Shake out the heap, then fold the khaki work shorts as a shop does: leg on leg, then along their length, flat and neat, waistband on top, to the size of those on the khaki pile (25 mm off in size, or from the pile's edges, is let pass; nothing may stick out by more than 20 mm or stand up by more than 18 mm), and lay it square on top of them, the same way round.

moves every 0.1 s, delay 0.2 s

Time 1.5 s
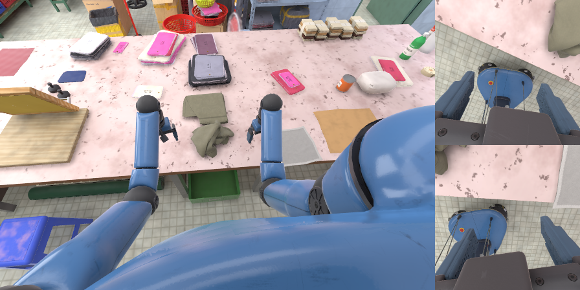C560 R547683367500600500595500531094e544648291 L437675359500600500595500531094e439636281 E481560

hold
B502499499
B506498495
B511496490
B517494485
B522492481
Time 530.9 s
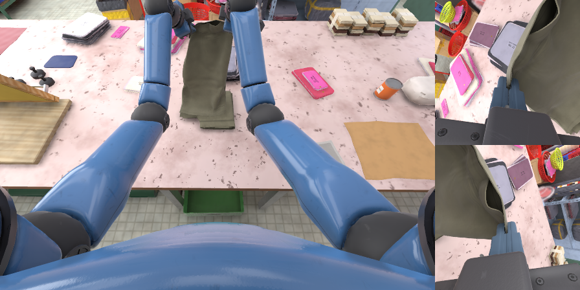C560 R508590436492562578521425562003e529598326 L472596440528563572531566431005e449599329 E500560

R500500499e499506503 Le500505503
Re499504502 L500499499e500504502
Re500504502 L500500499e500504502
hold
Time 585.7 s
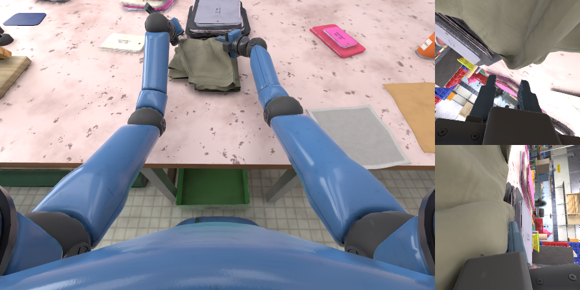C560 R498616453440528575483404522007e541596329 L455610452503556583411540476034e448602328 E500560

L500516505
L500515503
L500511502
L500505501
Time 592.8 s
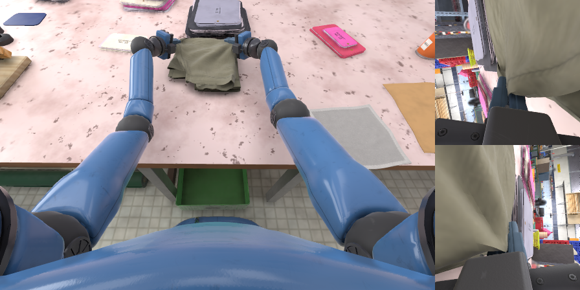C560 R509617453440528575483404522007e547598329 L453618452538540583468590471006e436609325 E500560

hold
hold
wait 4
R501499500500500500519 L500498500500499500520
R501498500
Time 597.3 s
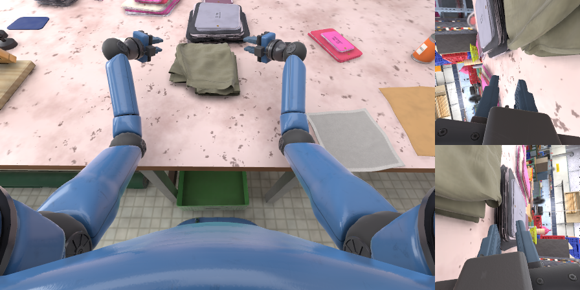C560 R528610437440528575483404522026e556616317 L437610438537540584468590471026e428618317 E500560

R500481500e500480500 L500481500e500479500
R500479500e500480500 L500479499e500479500
R500479499e500480500 L500479499e500479500
R500481499e500480499 L500481500e500479500
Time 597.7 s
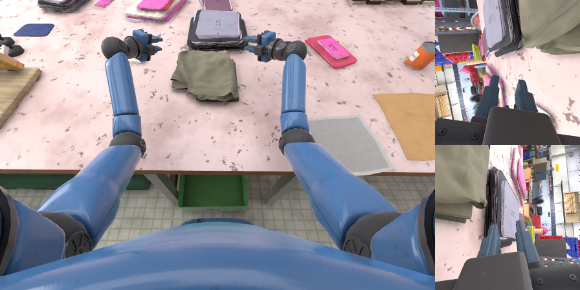C560 R528610437440528575483404522026e556616317 L437610438537540584468590471026e428617316 E500560

R500486500e500481499 L500486500e500481499
R500493500e500489499 L500493500e500489499
L500498500
hold
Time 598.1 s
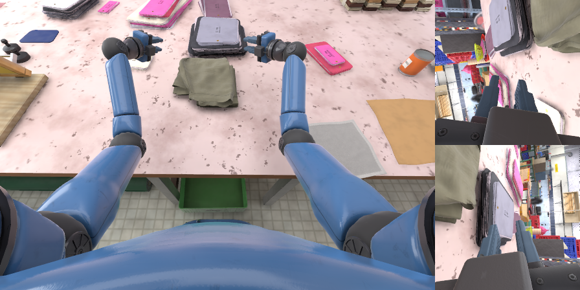C560 R528612437440528575483404522026e556618317 L437612438537540584468590471026e428619316 E500560

hold
hold
R500499493500501500529 L502499492499499499510
R500500486499503500500 L504500484499498498500
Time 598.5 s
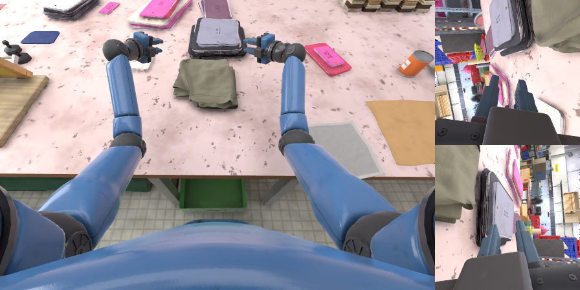C560 R528612437440528575483404522026e556618317 L437612438537540584468590471026e428619316 E500560

R498503477498506499500 L507502476499496498500
R497504471498508499500 L510503470498494498500
R496507465497509499500 L512506464498493497500
R495510462497510498500 L514509461498492496500
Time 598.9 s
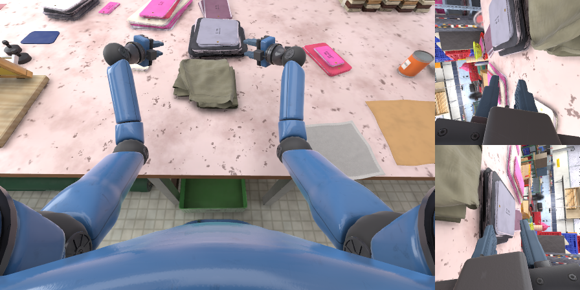C560 R527613430445530578483405525051e553627308 L439613430534541585472590468033e431627309 E500560

R493512462497511498500 L516512461498492496500
R492513463497511498500 L516513463498492496500
R491515464497511498500 L517514465498492496500
R491516465496510498500 L517516466497492496500
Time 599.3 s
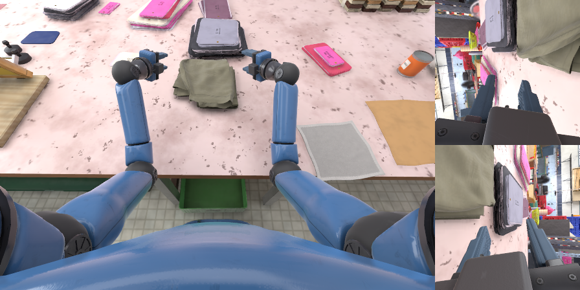C560 R525617413459535584486406532055e548639293 L445617413526542587481591462036e437639294 E500560

R490517466496510499500 L517517467497492497500
R489518466497510499500 L518518468498492498500
R487520464497509499500 L521521468499493499500
R485522464497507499500 L522524468499494499500
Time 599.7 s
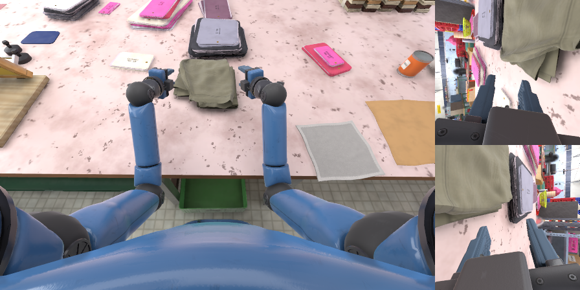C560 R520625398474540588489408539055e544646278 L452624398517544588491590457036e442647279 E500560

R486525469497507499500 L522528474499495500500
R487527476498507499500 L520530482499496500500
R490528488498504500500 L514531492499497500500
R494527498499502500500 L509529500
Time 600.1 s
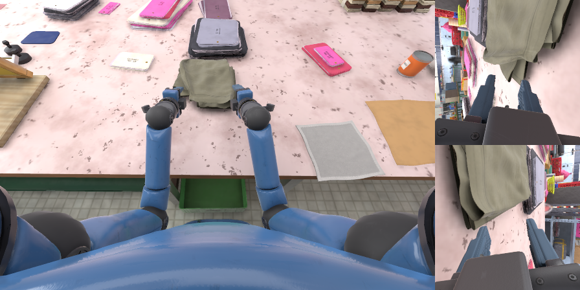C560 R514635383485544588493410544055e543650264 L462636385509545589496589455036e445651264 E500560

R496521503 L505524504
R498515503 L503517504
R499508502 L502508502
hold
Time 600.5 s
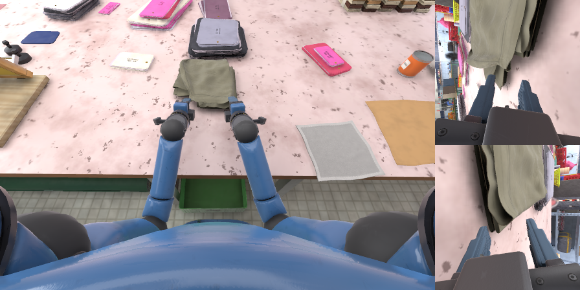C560 R512645382488545588494411545055e543651261 L465647384507546589496589454036e445651261 E500560

L500500500
hold
hold
L500500502
L500500505
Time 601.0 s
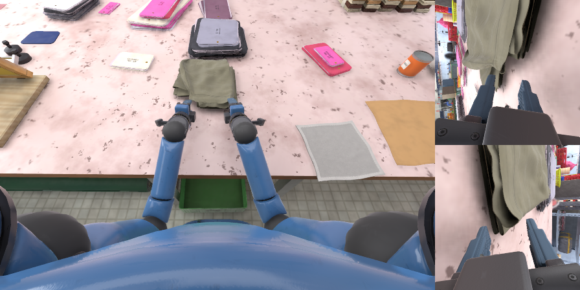C560 R511647382488545588494411545055e544651261 L466649385507546589496589454036e445651261 E500560

L501501509501500500500
L501503512
L501503515
L501502517501500500500
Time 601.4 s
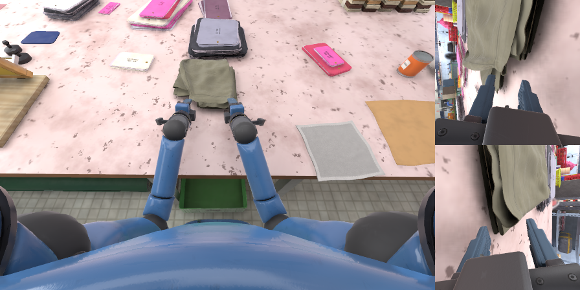C560 R511647382488545588494411545055e544651261 L466650388507545589496589455036e445651263 E500560

L501502517
L501501516
L501501515
L500501513
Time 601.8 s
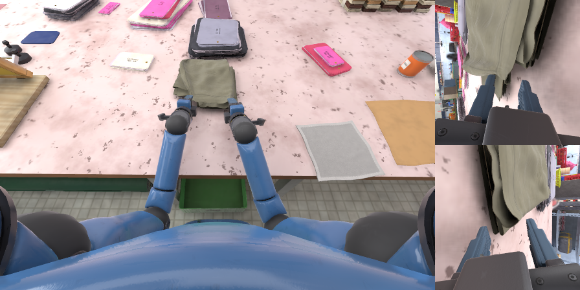C560 R511647382488545588494411545055e544651261 L467651396507544589496590456036e446650270 E500560

L500501510
L500501508
hold
hold
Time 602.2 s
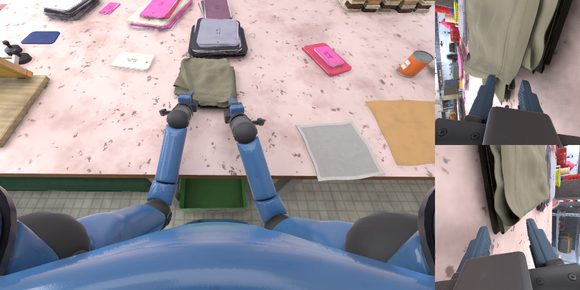C560 R511647382488545588494411545055e544651261 L467651401508544589496590456036e447648274 E500560

hold
hold
L500501501500500500464
hold
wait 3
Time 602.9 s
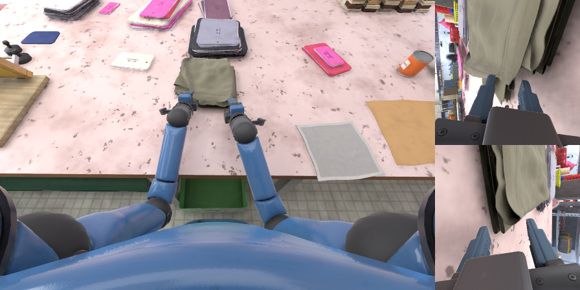C560 R511647382488545588494411545055e544651261 L467651401508545589497589455030e447648274 E500560

hold
hold
hold
hold
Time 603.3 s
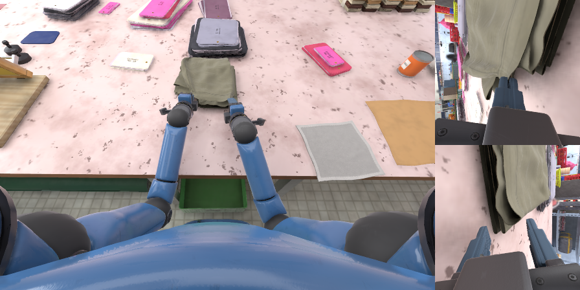C560 R511647382488545588494411545055e544651261 L467651401508544589497590456002e447648274 E500560

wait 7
L501497499
L502494498
L504491496
L506490494
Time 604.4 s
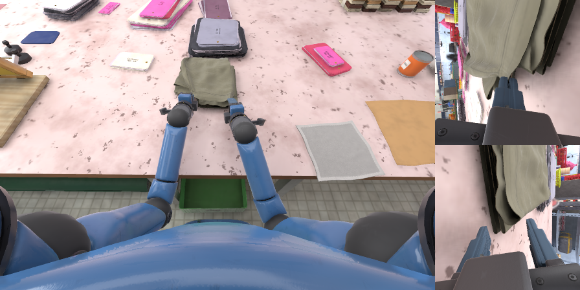C560 R511647382488545588494411545055e544651261 L467650401508544589497590456002e447648274 E500560

L508492493
L510496493
L512498492
L512500491
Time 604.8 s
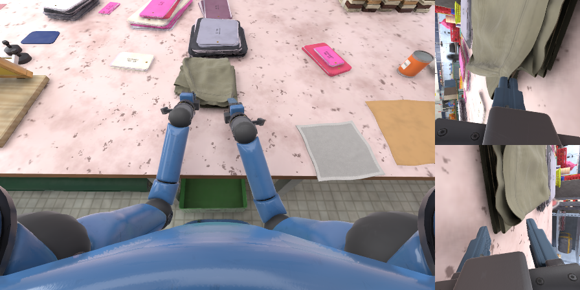C560 R511647382488545588494411545055e544651261 L471647398508544589497590456002e448649273 E500560

L513501492
L512501493
L509501495
L506501496
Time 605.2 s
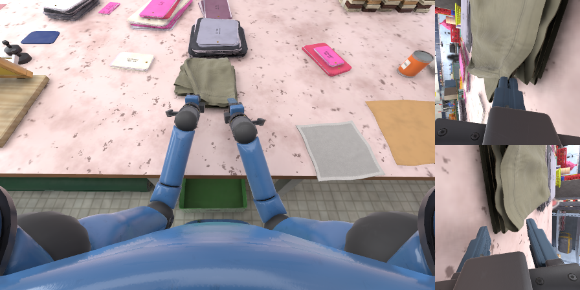C560 R511647382488545588494411545055e544651261 L476647395507544589496590456002e449649271 E500560

L504500498
hold
hold
hold
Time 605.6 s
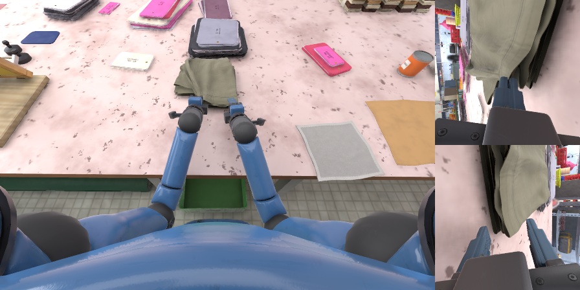C560 R511647382488545588494411545055e544651261 L478647394508544589497590456002e449649270 E500560

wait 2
R501501501500500500485
R501504503
R501506505
R502508506500501500500
R502508508501502500500
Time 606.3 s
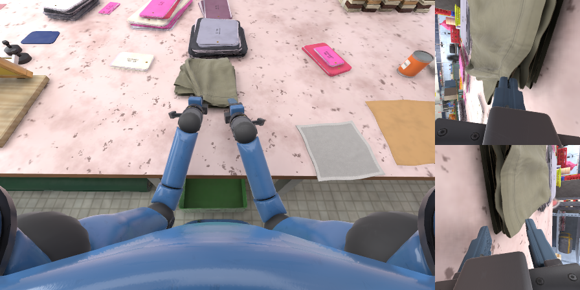C560 R512649384488545588494411545039e544651261 L478647394508544589497590456002e449649270 E500560

R502508509
R502506510501501500500
R501505510
R500502511500501500500
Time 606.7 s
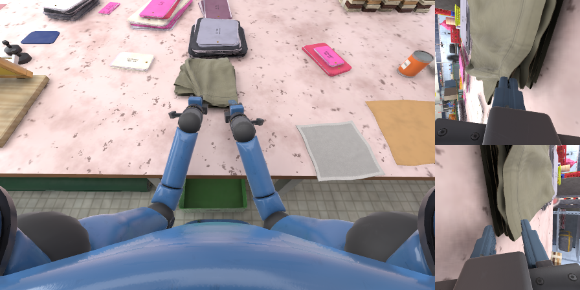C560 R513652388490544589495410544040e543651263 L478647394508544589497590456002e449649270 E500560

R501500511
R501500510
R500499510
R500499508
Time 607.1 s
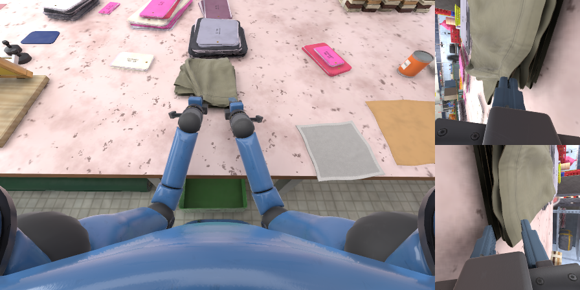C560 R513653392491544589495410544040e542650267 L478647394508544589497590456002e449649270 E500560

R500499505
hold
hold
hold
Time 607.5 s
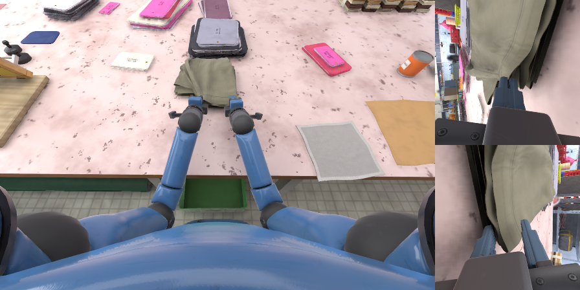C560 R513652395491544589495410544040e542649269 L478647394508544589497590456002e449649270 E500560

R500500500
hold
R499498500
R499497500
R498496500
R498495500
R498493501
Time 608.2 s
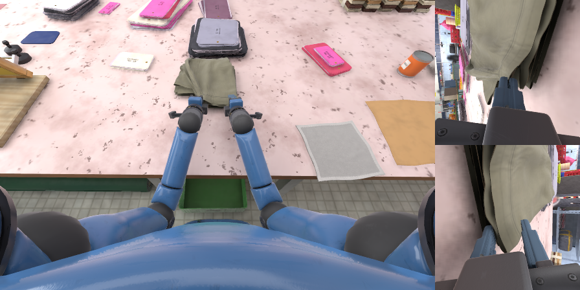C560 R513652395491544589495410544040e541649270 L478647394508544589497590456002e449649270 E500560

R499493501
R499493500
R499494500
R499495500
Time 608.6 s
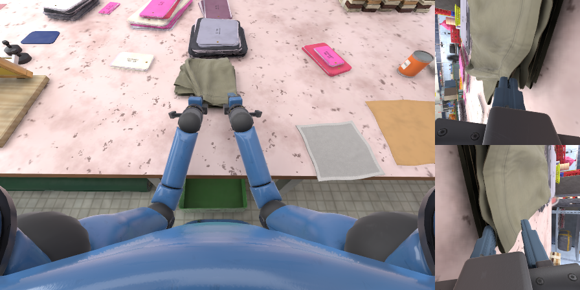C560 R512649395491544589495410544040e541649271 L478647394508544589497590456002e449649270 E500560

R500496500
hold
hold
hold
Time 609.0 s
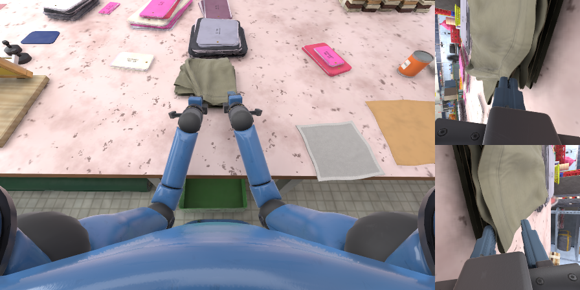C560 R512647395491544589495410544040e541648272 L478647394508544589497590456002e449649270 E500560

hold
R500499501502500501500
R501499503503500501500
R502499505504500500500
R502499506505500500500
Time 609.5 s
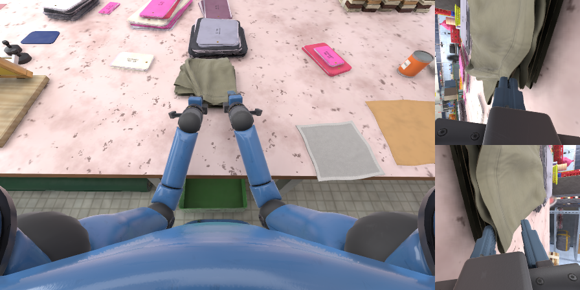C560 R512647396490542590496409542040e541648271 L478647394508544589497590456002e449649270 E500560

R502499507506500501500
R502499509506500501500
R502499509504500500500
R502499507503500500500
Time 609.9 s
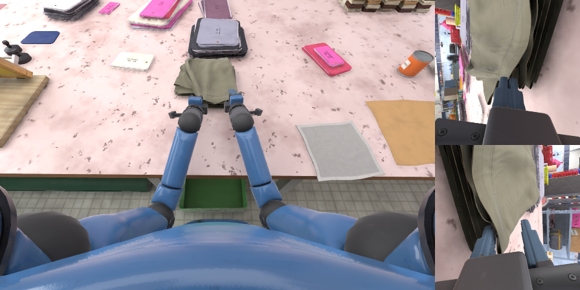C560 R513647400490534593497406534040e541649271 L478647394508544589497590456002e449649270 E500560

R501498505
R501499503501500500500
R501499502501500500500
hold
